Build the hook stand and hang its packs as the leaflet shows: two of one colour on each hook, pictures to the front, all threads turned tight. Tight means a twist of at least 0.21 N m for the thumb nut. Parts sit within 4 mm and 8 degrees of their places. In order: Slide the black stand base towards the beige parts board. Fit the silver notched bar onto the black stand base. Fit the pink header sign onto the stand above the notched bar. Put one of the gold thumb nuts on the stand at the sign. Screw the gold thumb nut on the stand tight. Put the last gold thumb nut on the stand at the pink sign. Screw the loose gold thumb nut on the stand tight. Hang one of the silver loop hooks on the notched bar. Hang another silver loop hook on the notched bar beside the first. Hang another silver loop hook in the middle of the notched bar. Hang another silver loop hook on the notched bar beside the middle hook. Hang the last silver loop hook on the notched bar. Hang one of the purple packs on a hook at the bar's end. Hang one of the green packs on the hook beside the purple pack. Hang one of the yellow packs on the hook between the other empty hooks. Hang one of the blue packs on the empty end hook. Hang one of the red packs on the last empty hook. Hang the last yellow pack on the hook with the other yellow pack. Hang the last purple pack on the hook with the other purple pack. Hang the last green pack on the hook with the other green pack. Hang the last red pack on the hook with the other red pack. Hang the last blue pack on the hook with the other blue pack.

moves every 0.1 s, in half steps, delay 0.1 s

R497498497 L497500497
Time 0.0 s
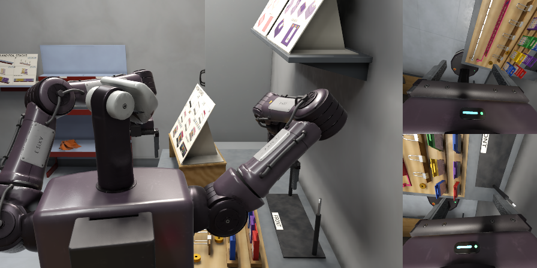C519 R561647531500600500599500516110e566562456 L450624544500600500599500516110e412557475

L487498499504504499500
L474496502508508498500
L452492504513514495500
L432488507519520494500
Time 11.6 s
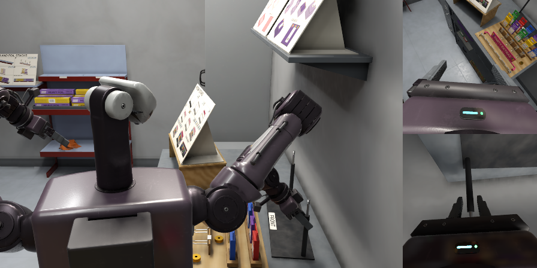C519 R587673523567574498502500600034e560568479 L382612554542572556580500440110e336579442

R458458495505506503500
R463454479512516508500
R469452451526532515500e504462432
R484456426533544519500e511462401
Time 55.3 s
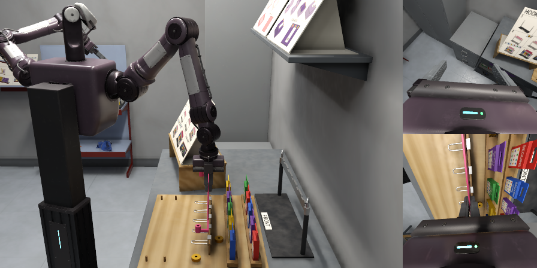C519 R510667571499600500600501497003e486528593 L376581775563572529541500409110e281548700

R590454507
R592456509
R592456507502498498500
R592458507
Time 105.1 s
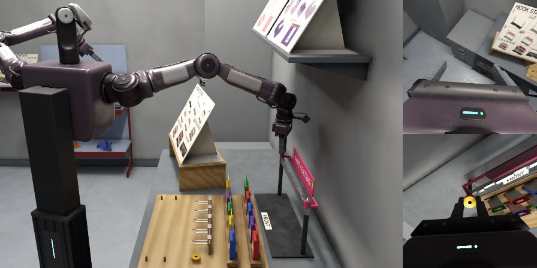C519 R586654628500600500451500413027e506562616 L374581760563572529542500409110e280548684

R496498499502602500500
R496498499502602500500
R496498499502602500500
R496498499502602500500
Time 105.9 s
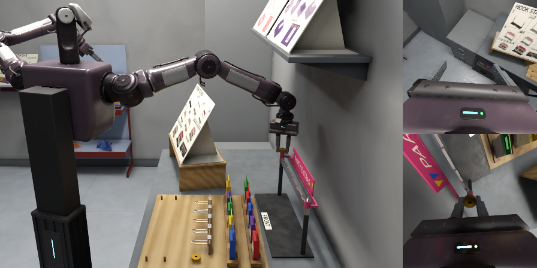C519 R587654628500600500412500547027e506559613 L374581760563572529542500409110e279548684

R496498499500602500500
R494498499500602500500
R494498499500600500500
R494498499500600500500
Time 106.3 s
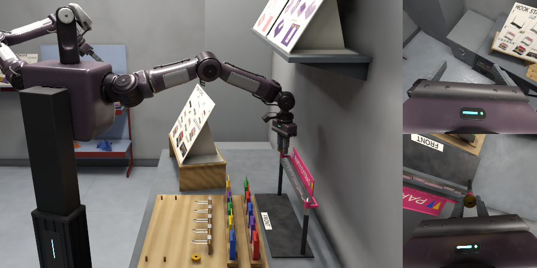C519 R587654628500600500470500595027e507561611 L375580760563572529542500409110e279548684

R494498499500602500500
R494498499500602500500
R494498499500602500500
R494498499500596500500e501510506
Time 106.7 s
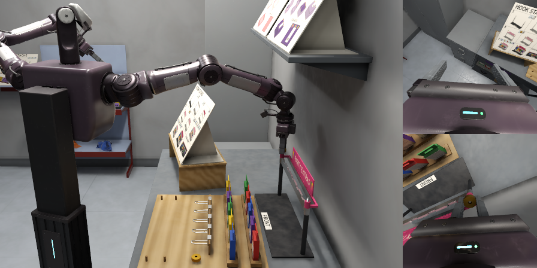C519 R587654628500600500535500594027e508564611 L374580760563572529542500409110e279548684

R494498501500570500500
R496496499500486500500e500506508
hold
hold
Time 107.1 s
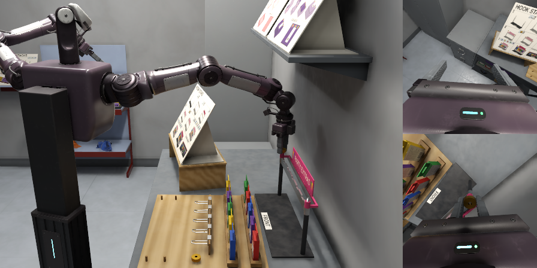C519 R586654628500600500561501579028e508565611 L374581760563572529542500409110e279548684

hold
hold
R497498497500500498513
hold
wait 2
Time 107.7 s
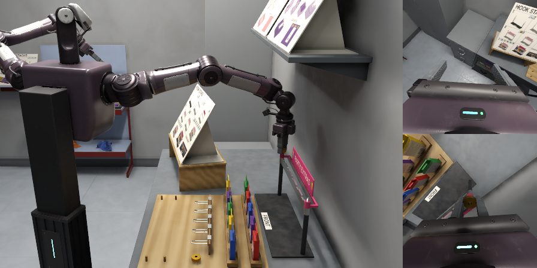C519 R586654628500600500561500579027e508565611 L374581760563572529542500409110e279548684

R498496498
hold
hold
hold
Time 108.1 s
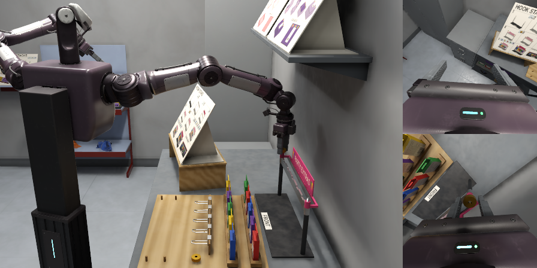C519 R587654628500600499561500579040e508565611 L374581760563572529542500409110e279548684

R496478499
R493458495502500500503
R483448487
R470450476500504500500
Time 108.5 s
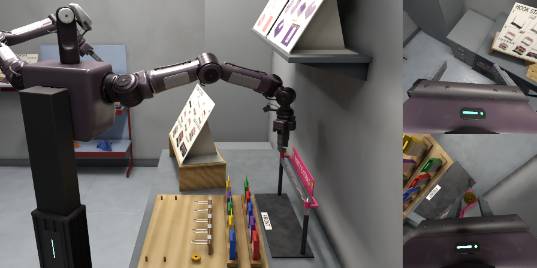C519 R586650628500600500561500579040e507563610 L374581760563572529542500409110e279548684

R459464464500506500500
R451482455500508500500e494476436
R449494452498508500500
R447504454498506500500e486486427
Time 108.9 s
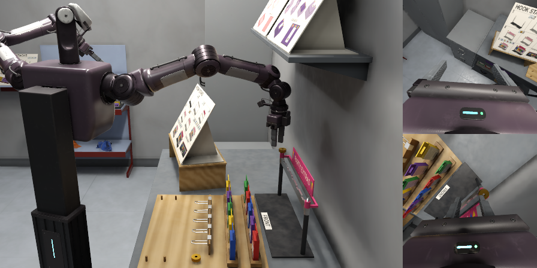C519 R578643620501600500565499576043e505554598 L374581760563572529542500409110e279548684

R446516457500506502500e481484432
R446522457500508502500e479482443
R455520463500508500500e480486457
R465516471500506500500
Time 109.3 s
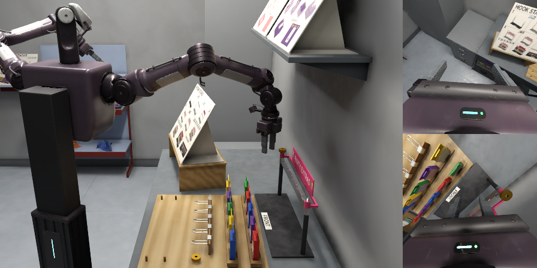C519 R567647611500600500568500573043e502551582 L374580760563572529542500409110e280548684

R478508484
hold
hold
hold
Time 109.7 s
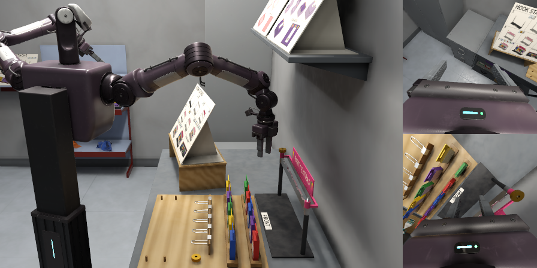C519 R564649608500600500570500572043e499550577 L374580760563572529542500409110e280548684

hold
hold
B496498495
B486495481
B473490463
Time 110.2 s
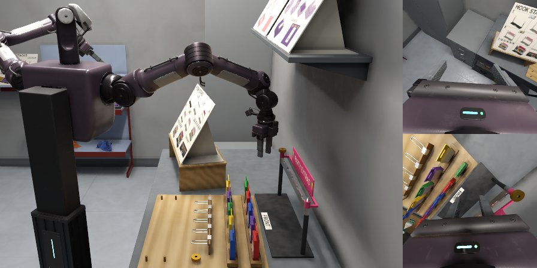C519 R564649607500600500570500571043e499550576 L375581760563572529541500409110e280548684

B462487450
B458485446
B462486450
B473490463
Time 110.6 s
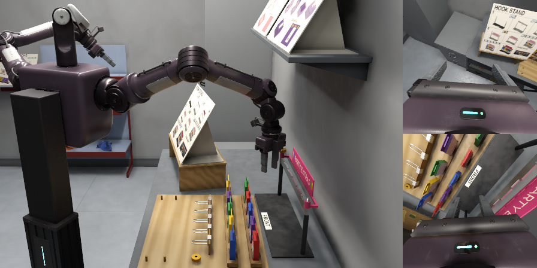C519 R562649565500600500579500561043e494549543 L396580742567572520528500404110e291549680

B487496482
hold
hold
hold
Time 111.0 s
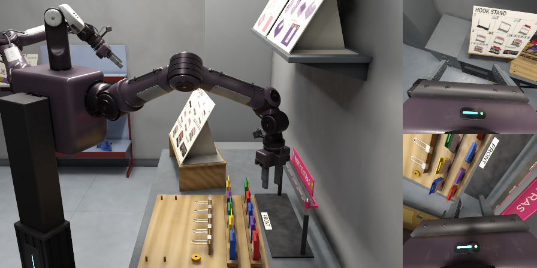C519 R559649543500600501583500555043e490549528 L406580732568572516522501402110e298548678

hold
hold
hold
hold
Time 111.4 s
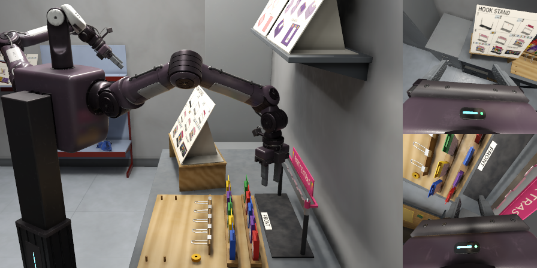C519 R559649545500600500583500555043e490550528 L406581734568572515522500402110e297548679

hold
hold
R480506494500504500500
R461516480500508500500 L497496495
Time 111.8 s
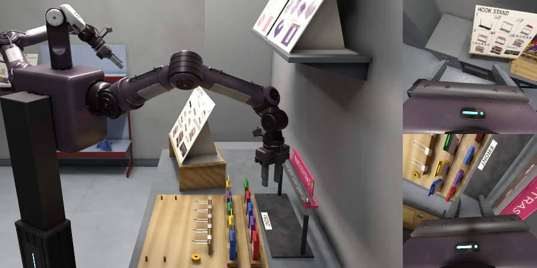C519 R559649545500600500583500555043e490550528 L406581734568572515522500402110e298548679

R438526470500512500500
R419534466500516500500
R407538467500520500500
R405540467500520500500
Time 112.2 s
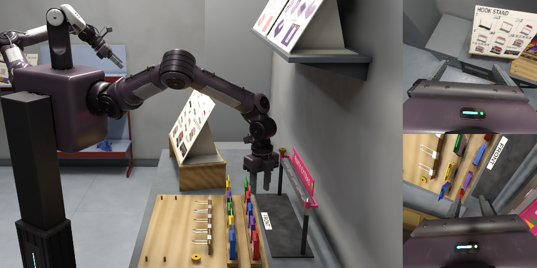C519 R547655540499600500588500548043e483547521 L406580733568572515522500402110e297548679

R405542467500520500500
R407544467500520500500
R408548465500518500500
R410552464500518500500
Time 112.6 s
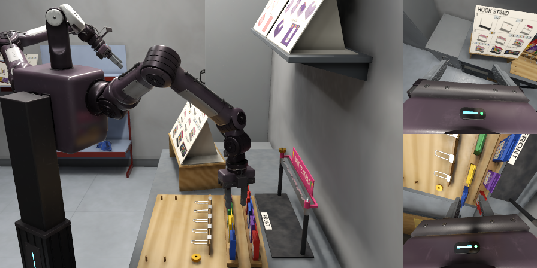C519 R527664532500600500594500533043e473544513 L406580733568572515522500402110e298548679

R415556465500520500500
R419560464500518500500
R425564467500516500500
R434562471500516500500
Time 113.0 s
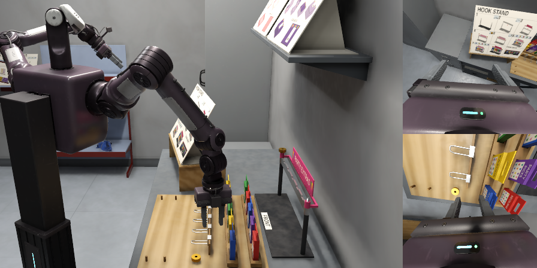C519 R508677524500600500598500520043e468545509 L406580733568572515522500402110e298548679

R450548476500512500500
R466532483500508500500
R482516492
hold
